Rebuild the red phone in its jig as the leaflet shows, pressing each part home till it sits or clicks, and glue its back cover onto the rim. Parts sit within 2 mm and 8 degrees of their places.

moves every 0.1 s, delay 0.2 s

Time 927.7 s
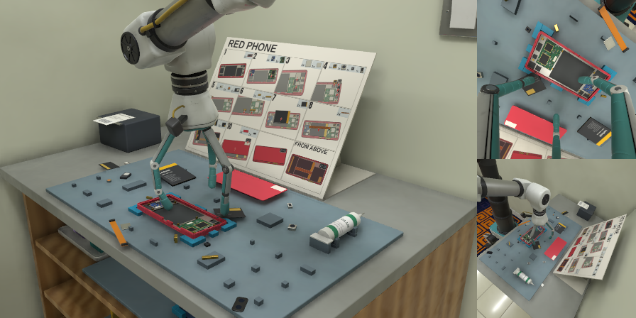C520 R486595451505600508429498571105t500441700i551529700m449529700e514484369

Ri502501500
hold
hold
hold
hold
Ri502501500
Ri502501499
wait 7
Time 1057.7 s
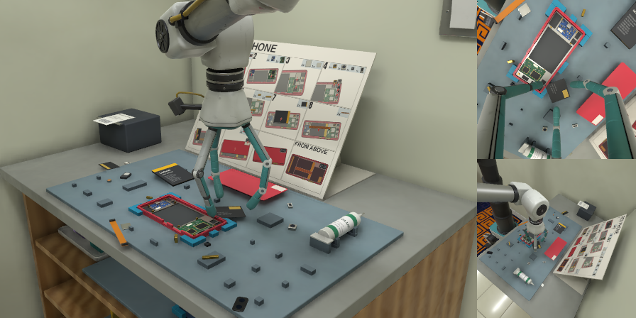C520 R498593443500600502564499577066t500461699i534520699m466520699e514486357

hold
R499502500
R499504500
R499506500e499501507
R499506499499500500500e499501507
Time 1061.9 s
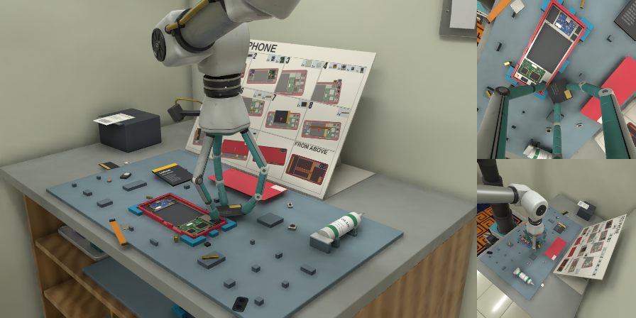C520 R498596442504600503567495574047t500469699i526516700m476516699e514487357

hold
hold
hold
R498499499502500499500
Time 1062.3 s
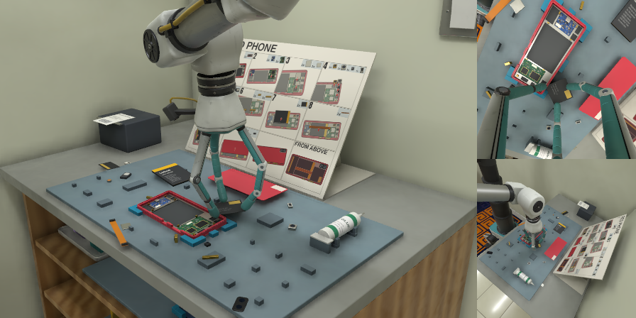C520 R498594442507600506566491574047t500469699i526516700m476516699e514487355

R497497499503500498500
R497497498504500497500
R497497499504500497500
R498498499
hold
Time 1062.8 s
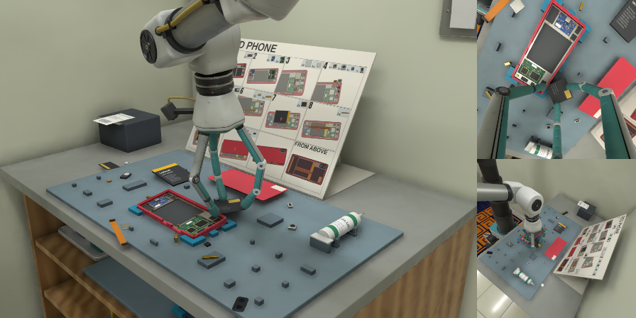C520 R498593442508599508566488574046t500470699i526515700m476516699e514487353

hold
hold
R500502501
R501502502500500500500
R501504503499500501500
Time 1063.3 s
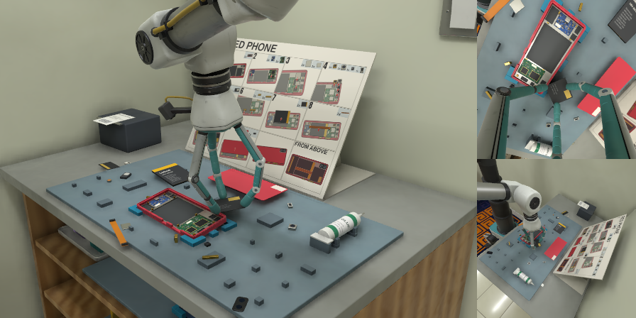C520 R498593442510599510566486574045t500472698i526515700m476515699e514487352

R501504503498500502500
R501504503
hold
hold
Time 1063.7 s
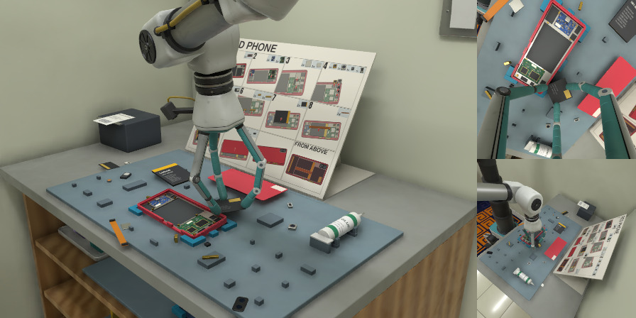C520 R498593442508599508566489574045t500472698i526515700m476515699e514487354

hold
R499502500501500500500t500503500i492496497m505496498
Rt500497500i499500498m498500499
Rt500490501i507505499m491504500
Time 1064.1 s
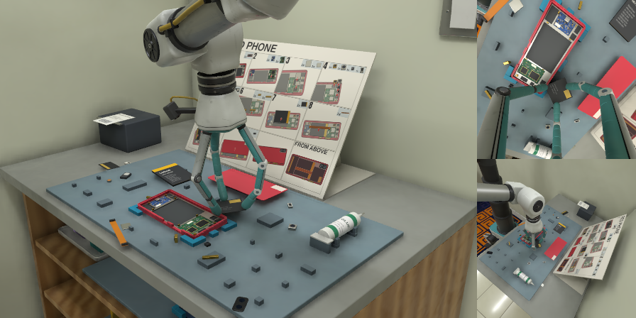C520 R498594443507600507566490574045t500472698i526514700m476515699e514487354

R500502500t500487502i510506500m488506501
Rt500489501m490506501
R499501499
Rt500499500m499501500
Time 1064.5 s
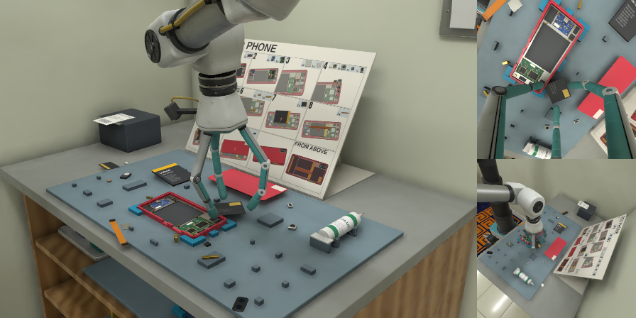C520 R499594443507600507566490574065t500460699i534519699m466519699e514487354

Rt500501500
R498500500499500500500
hold
hold
hold
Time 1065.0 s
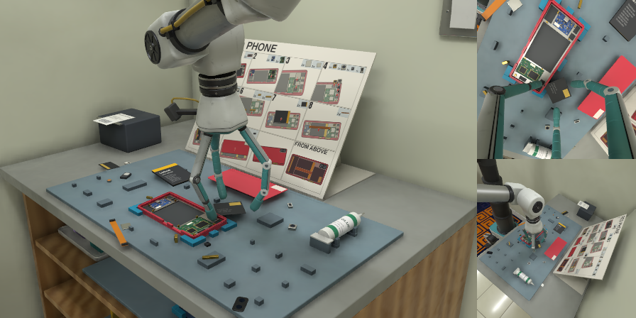C520 R499594443507600507566490574070t500458699i535520699m464521699e514487354

R499502500498500502500
R499503500496500504500
R500504501494500506500
R499504501493500507500e501496519
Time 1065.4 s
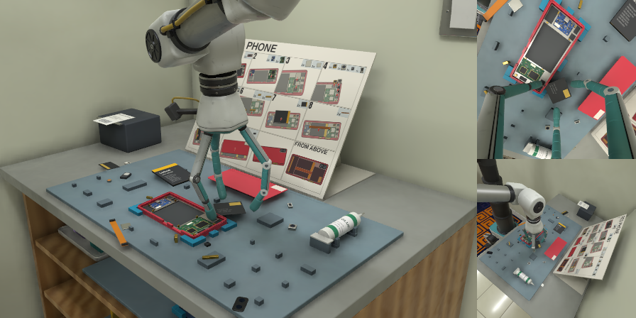C520 R499594443506600506566492574070t500458699i535520699m464521699e514487355

R500504501493500507500
R500504501493500507500
R500504501493500507500
R500504501493500506500
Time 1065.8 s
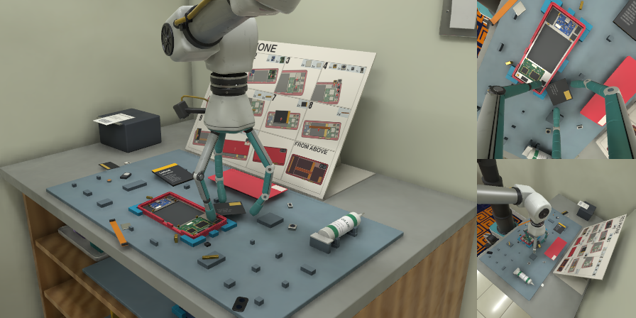C520 R498596442498600498567503575070t500458699i536520699m464521699e514486359

R499503500495500505500
hold
hold
hold
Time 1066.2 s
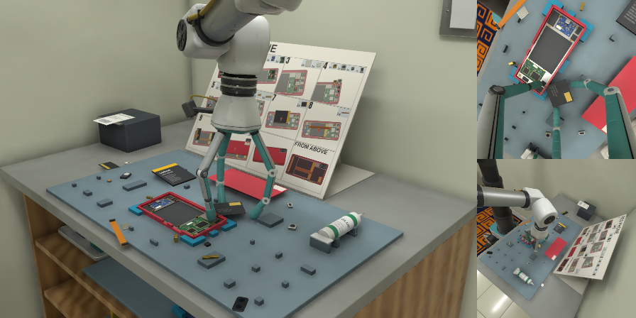C520 R498597443491599491566513574070t500458699i536520699m464521699e514486364

Rm500499500
hold
hold
R498501499
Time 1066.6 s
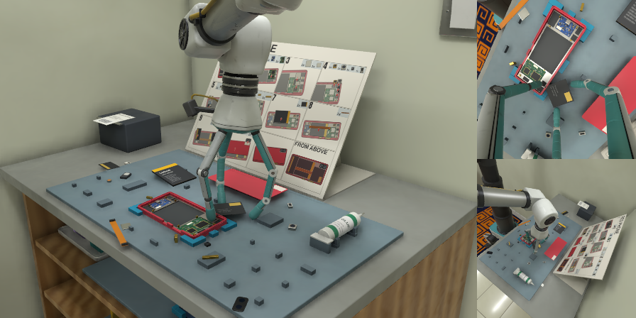C520 R498597443490599491566513574070t500458699i536520699m464521699e514486365

R497501499t500503500i498499500m502498500
Rt500508500i493496500m507495500
Rt500512500i490494500m510494500
R498501499t500512500i490494500m510494500
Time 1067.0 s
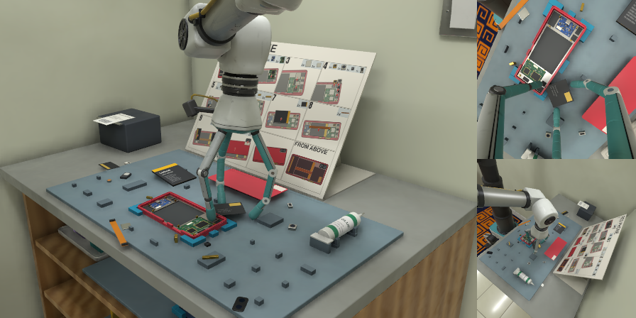C520 R498597442490599491566513574068t500460699i535520699m464521699e514486365

Rt500501500i500500499m510494500
Rt500503499i495496498m503497499
Rt500507498i489493497m507495498
Rt500511498i486491497m509494497
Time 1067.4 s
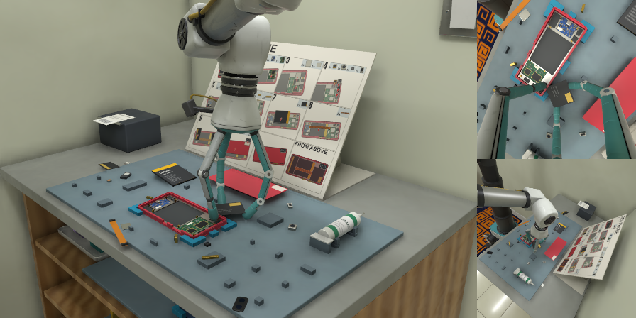C520 R498597442490599490566514574054t500467700i530517700m472516700e514486365

Ri488492497
Rt500509498
R499501500501500499500i490492497
hold
Rt500510499i490492498m508494498
hold
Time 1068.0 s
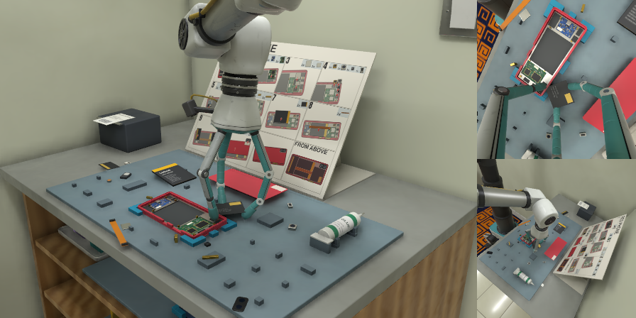C520 R498597442490599490566514574048t500468699i526516699m475515699e514486365

R499501499
Ri492492497m506494498
hold
Rt500514497i487488495m511490496
R497501498t500516496i484486494m514488495
R496501497502500498500
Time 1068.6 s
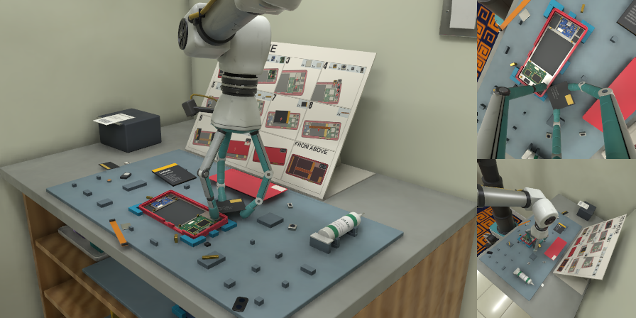C520 R498597442490599490566514574045t500469699i524515699m476514698e514486365

R496502497503500497500i485486495
R497502497503500496500i486486495
R497503497503500496500
R497503498503500497500
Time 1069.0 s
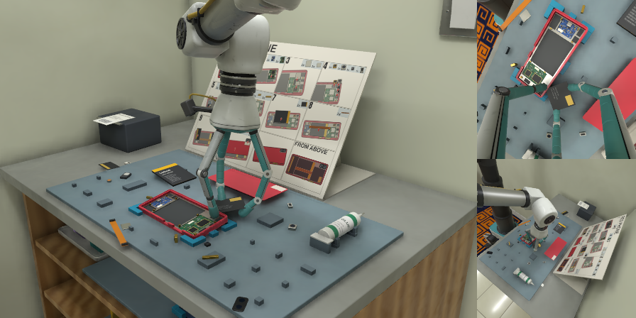C520 R497596442491599491566513574042t500471698i523514698m477514698e514486364

hold
Ri486485495m512487496
R498504498502500498500
hold
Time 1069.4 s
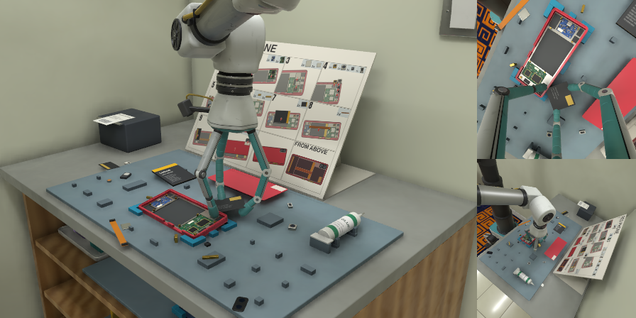C520 R497596442493599493566510574043t500471698i523514698m477514698e514486363

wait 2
R498505498t500522495i478479491m521482492
R498507498t500524494i475477489m523480490
R498508498502500498500
R498509498
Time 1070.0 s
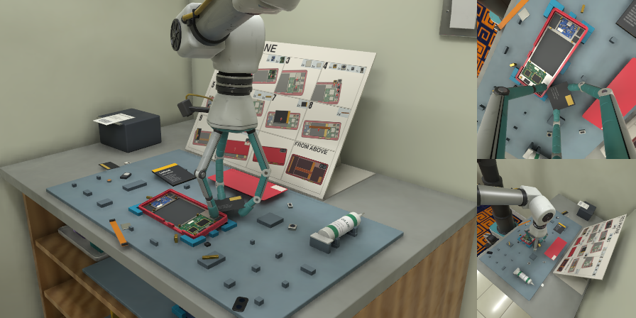C520 R497596442493600493566510574042t500471697i523514698m478513698e514486363

Ri476477489
R498508498503500497500m521480491
hold
hold
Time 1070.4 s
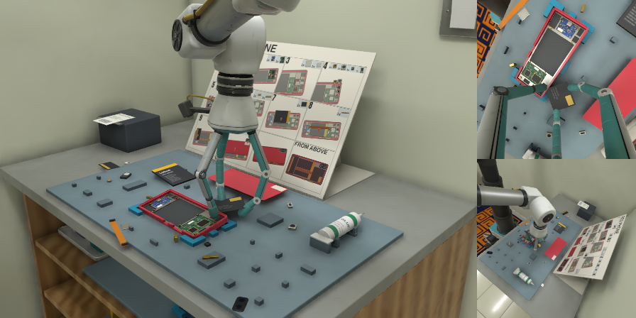C520 R497597442492599493566511574041t500471697i523514698m478513698e514487363

hold
hold
hold
Ri477476489m520480491
hold
hold
hold
hold
hold
R497507497i477475489m519480491
hold
hold
hold
hold
Ri478475489m518479491
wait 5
Rt500524496i479474489m517479492
hold
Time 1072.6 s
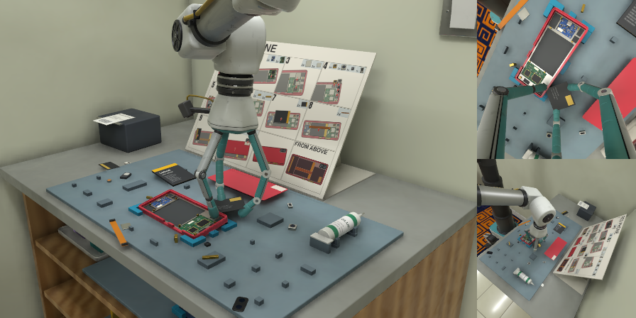C520 R498596442493599493566510574042t500470697i523513698m478513698e514487363

hold
hold
hold
hold
hold
hold
Rm516479491
hold
hold
hold
hold
hold
hold
hold
Rt501524495i479475489m515478491
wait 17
Rt501523496
hold
hold
R497508497
hold
hold
hold
hold
hold
hold
hold
hold
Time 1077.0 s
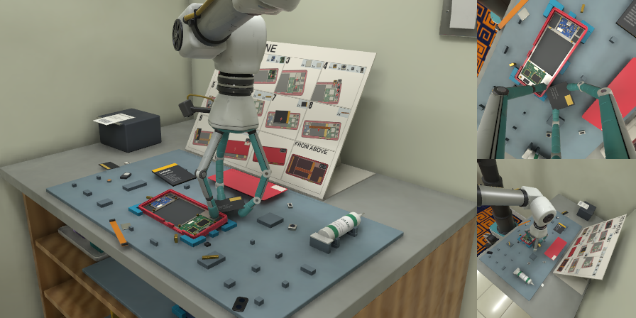C520 R498596442492599493566511574042t500469697i523512698m477511698e514487363

hold
hold
hold
hold
hold
hold
hold
hold
hold
hold
hold
hold
Rt501523496i478476489m515479492
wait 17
R497508497504501498500
R498508496505501499500
hold
R498508497506501499500
R498508497
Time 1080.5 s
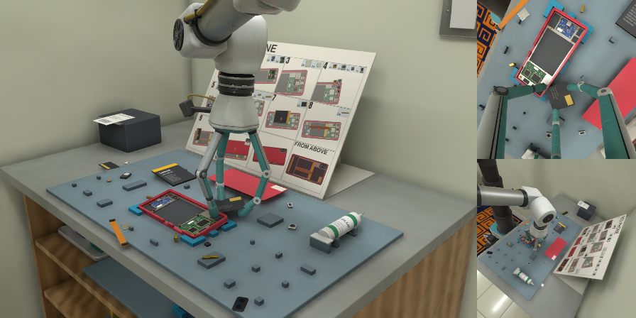C520 R498596442492599493566511574042t500469697i523512698m478511698e514487363

hold
hold
hold
hold
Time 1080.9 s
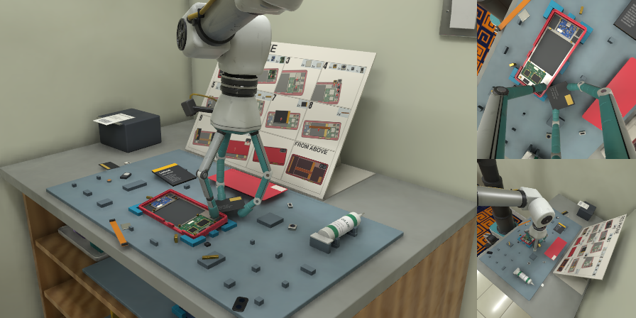C520 R498596442490599495566511574042t500469697i523512699m478511698e514486362

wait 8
R497508497504499498500
R497508498504498498500
R497508498504497498500
R497508498504497498500
R496508497504497497500
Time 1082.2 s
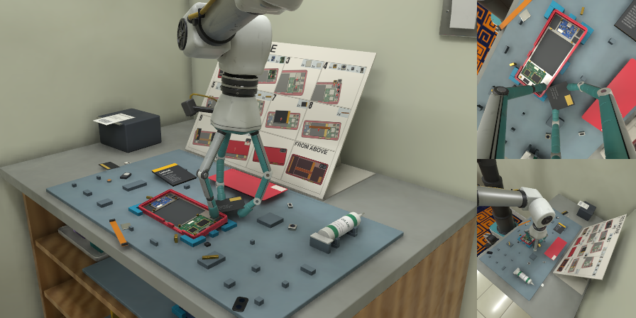C520 R498596442490599494565511575042t500469697i523512699m478510698e514486362

R496508497504497497500
hold
R497508497
hold
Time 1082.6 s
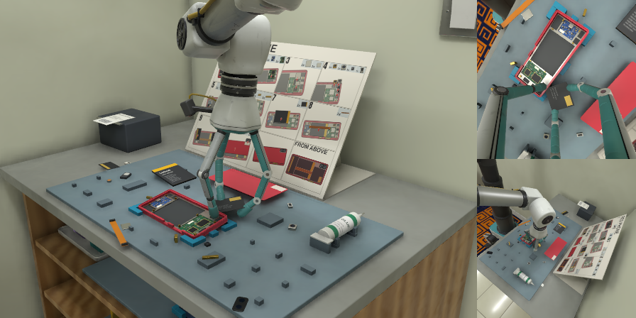C520 R497596443490599494562511577042t500469697i522513699m477509698e514486362

Rt501524496i479474488m516482493
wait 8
Rt501524496m517483492
hold
hold
R498507497503501497500t501519497i485479491m512486494
R498506497501503497500t501516498i488482493m509489496
R498504497499504497500t500514499i490485495m508491497
R498503497499504497500t500512499i492487496m506493498
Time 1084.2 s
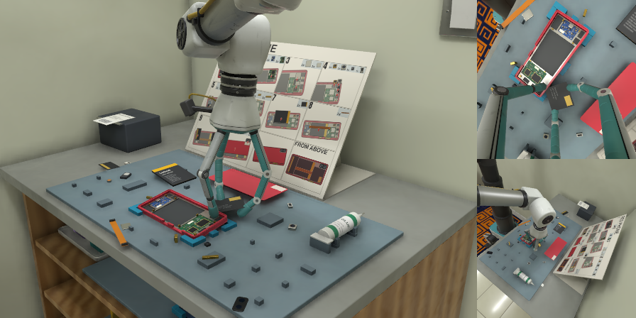C520 R497596443490599494563511577042t500469697i522513699m476510698e514486362

R497503497499503498500t500511499i493489496m505493498
R496503496500502499500t500510499i493490497m504493498
Ri493491497m503494498
Ri494492498m503494499
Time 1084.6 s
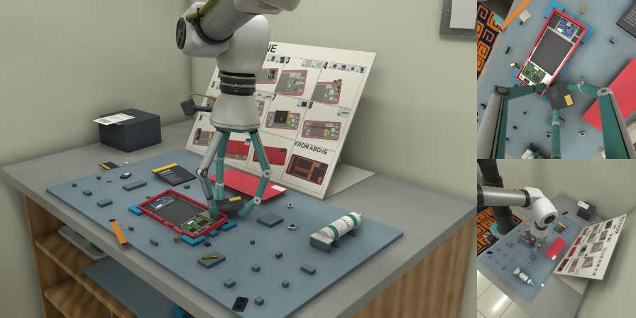C520 R497596442491599491566513574042t500469698i523512698m477511698e514487364

R497503497501500499500t500508500
hold
hold
R497503498t500507499
Ri494491498
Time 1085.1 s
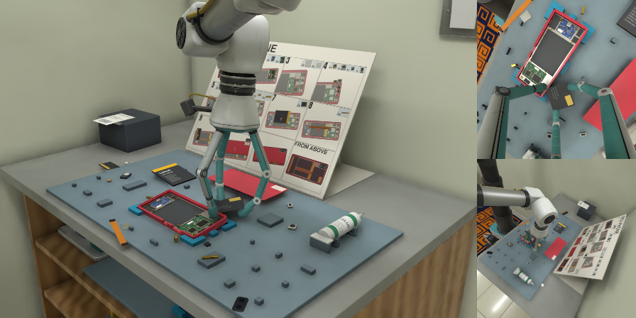C520 R497596442490599490566514574043t500470699i524513699m476513698e514487364

hold
Rt500504500i497496499m502497499
R498503498t500500501i499500500m500500501
Rt500499500i501500500m499500500
Rt500498500i502500500m499500500
Rt500497500m498500499
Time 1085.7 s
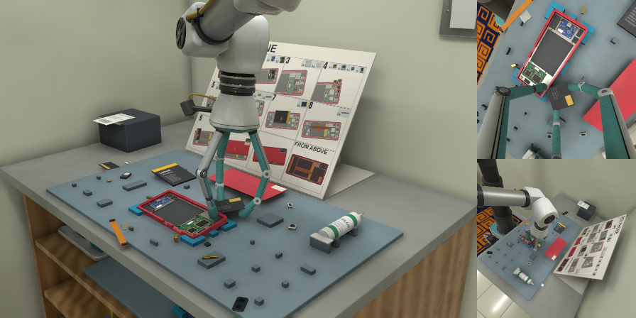C520 R497596442490599490566514574046t500470699i524515699m475514699e514487364

Rt500497500i502500499m498500499
Rt500496500i503500499m497500499
Rt500496500
Rt500496501i502500500
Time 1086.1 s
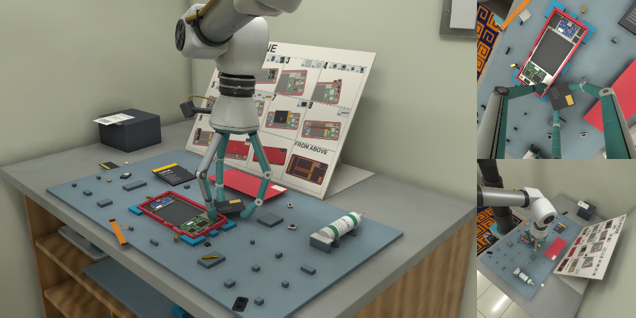C520 R497597442491599491566513574050t500467699i527516699m473515698e514487364

Ri500499500
Rt500496500i499500500m501500500
Rt500495500
hold
Rt500495501
hold
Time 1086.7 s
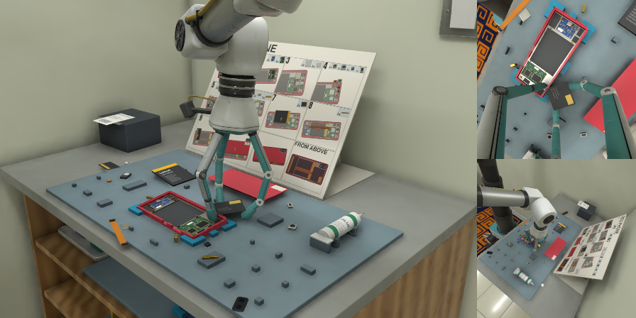C520 R497597442491599491566513574053t500466698i528516699m471515698e514487364

hold
R499500500t500488502i507504501m493504501
R499500501t500484501i510506501m490507501
R500500501t500485501m492505501
R501500502t500501500
Rt500506500i500501500m498502501
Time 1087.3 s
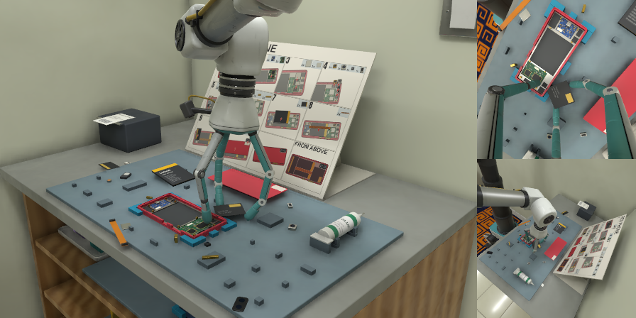C520 R497597442491599491566513574073t500452700i536520700m465520699e514487364

Rt500506500i499500500
hold
Ri499499500m498503500
R499501500
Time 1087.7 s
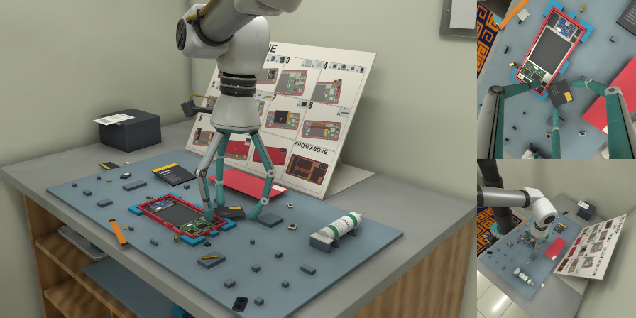C520 R498597442491599491566513574073t500457700i537522700m463520700e514487364

Rm498504500
hold
hold
Rm499503501
hold
Rm500502501
hold
hold
hold
Rm500503500
hold
hold
hold
hold
Rm500502500
hold
hold
hold
Rm501502500
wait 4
R498497500
R498494500
R499491500
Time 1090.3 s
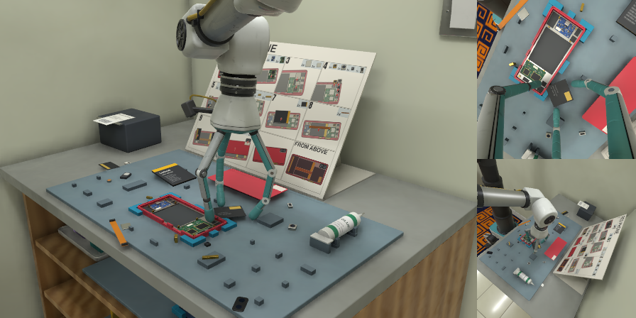C520 R498597442491599491566513574073t500457700i537521700m463521699e514487364

R498491499500501500500t500497500i503501500m497500500
R497493499502506499500t500494500i506503500m494501500e502494498
R496496500504512497500i505503500e501497493
R496498500506516496500
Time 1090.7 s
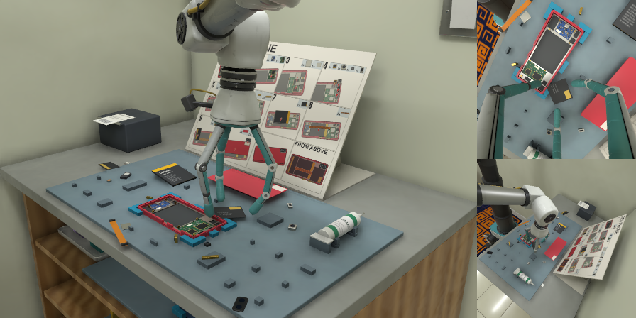C520 R498594443491599491567512573076t500455700i538522700m462523699e514486364

R495499500506518496500
R495500500507518497500
R495500500507518497500
R495500500508518498500
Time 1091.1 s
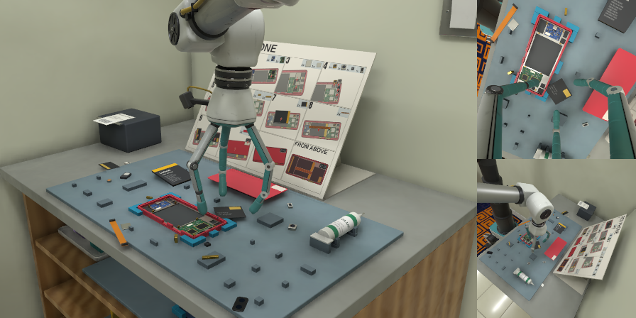C520 R497593443494600499579506561084t500451700i542524700m458524699e514485360

R495500499507519498500
R495500500508519499500
R496500500507518499500
R497502500506512499500
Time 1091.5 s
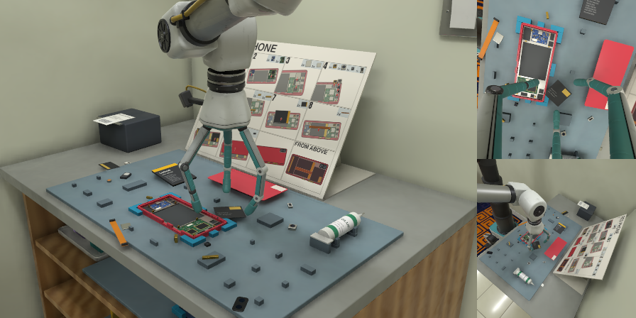C520 R496593444497600508590499543084t500451700i542524700m458524699e514487354

R497505499
R498507500501502499500
R498508500
R498507500
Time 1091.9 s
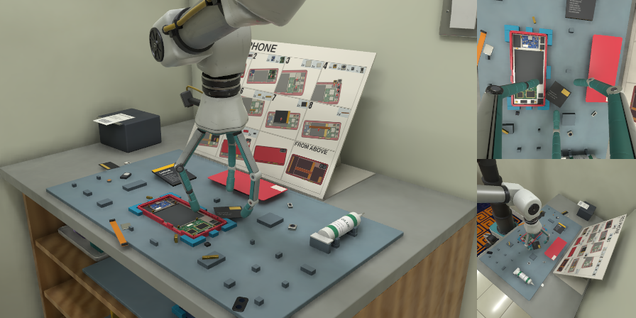C520 R496594444499599514595496530084t500451700i542524700m458524699e513489349

R498507500
hold
hold
R499501499
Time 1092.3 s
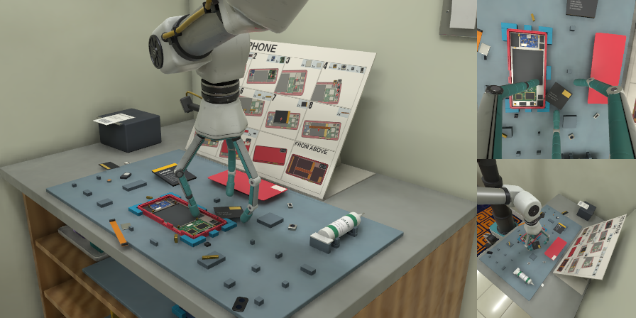C520 R496596444500599514595496530084t500451700i542524700m458524699e513490350

hold
hold
hold
hold
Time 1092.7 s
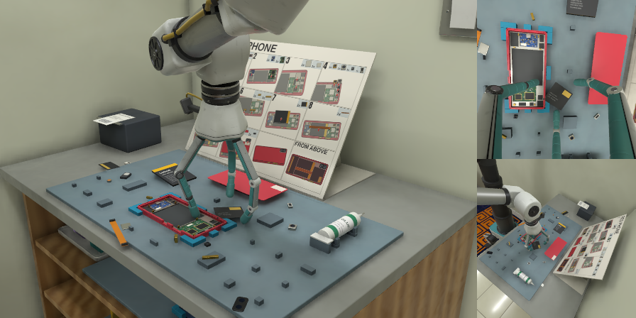C520 R496596444500599514595496530084t500451700i542524700m458524699e513490350

Rm499501501
hold
Rm498501501
Rm498501500
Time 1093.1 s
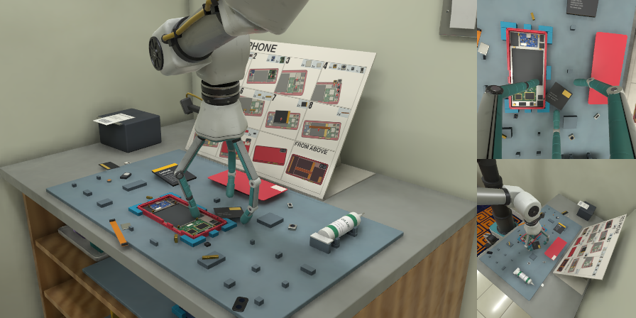C520 R496596444500599514595496530084t500451700i542524700m459524700e513490350

R498502500500500499500
R498503500500499499500
R497503501500498498500m497502500
R497504501
R497505501500498498500
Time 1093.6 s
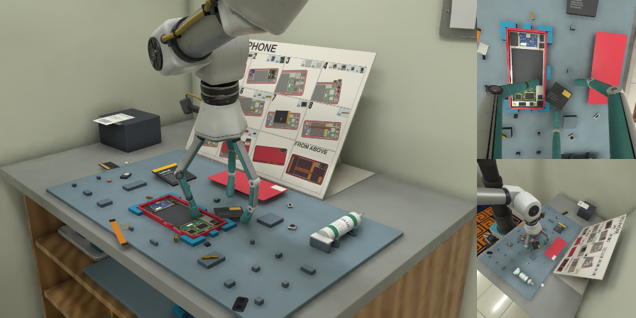C520 R496596444501599514595495530084t500451700i542524700m458524699e513490350

R497506501500498498500t500499500
R497507501500497498500
R497508501500498497500m500501500
R498509501500498497500e500502507
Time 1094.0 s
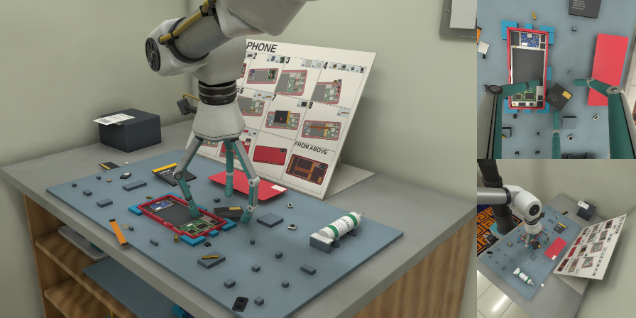C520 R495597445501599514594494532085t500452699i542524700m456524699e513491351

Rt500497501
Rm501500500
Rm501499500
R498508499t500497502
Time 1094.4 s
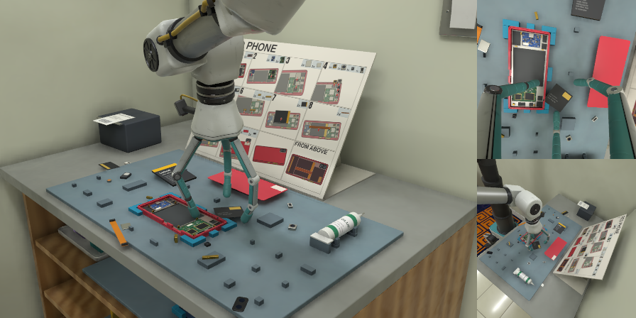C520 R495597445502599513593494535085t500453698i542524700m456525699e513490352

Rt500496502m502499500
hold
Rm501500500
hold
Rt500495502
hold
